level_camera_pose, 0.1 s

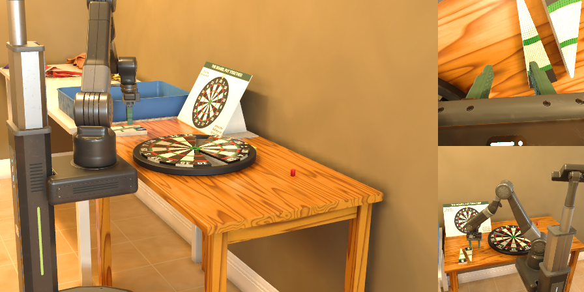R -359 624 2543, 0 100 -1, -21 1 98, 54. Base. Camera 700, 1 28 96, 100 -2 0
R410656886500600499479501598054 B500500500

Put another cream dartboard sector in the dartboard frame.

R402656896500600500466500594054
